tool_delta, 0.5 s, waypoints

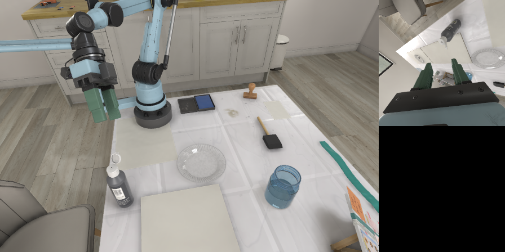R -203 319 398, 24 77 -59, 22 55 81, 47. Camera 590, -2 67 74, 100 3 0

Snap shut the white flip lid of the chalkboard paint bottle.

R523503565501471544500
